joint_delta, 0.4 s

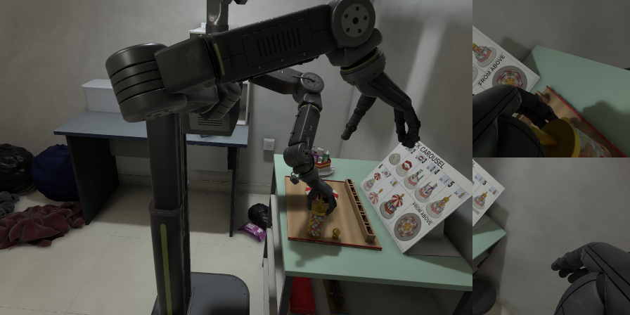R joints 53 114 -28 119 -74 70 -163, 370 -433 521, 0 0 -100, 100 0 0, 81, tips 13 -10 103, 18 89 104, 3 90 105, -11 90 102, -24 88 86. L joints 78 2 -123 101 30 -68 110, 409 -93 116, 0 0 -100, -96 28 0, 42, tips 12 -12 104, 20 -67 105, 5 -67 105, -9 -34 52, -18 -34 47. Torso joints 861. Base. Camera 139 -934 720, -1 89 -45, 100 4 5

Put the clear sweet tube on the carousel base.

R501501499501500499500500 L590527565597592436483485t503469492i499515497m500515496r500500497l500500497 B500500500
